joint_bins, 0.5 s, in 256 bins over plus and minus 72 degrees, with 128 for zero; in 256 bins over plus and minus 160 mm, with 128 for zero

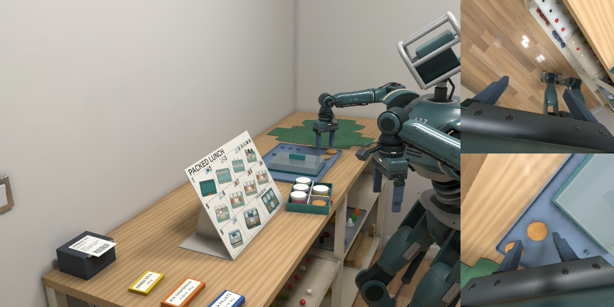R joints 89 115 -93 115 -92 87 -112, 234 -543 68, 0 -1 -100, 93 37 -1, 61. L joints 114 77 -88 122 -72 108 -132, 336 327 220, 0 0 -100, 0 -100 0, 110. Torso joints 378. Base. Camera 841 1389 751, -8 -94 -34, -99 10 -3

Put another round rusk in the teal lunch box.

126 128 123 128 126 122 128 141 128 128 128 128 128 128 128 255 128 128 128 128
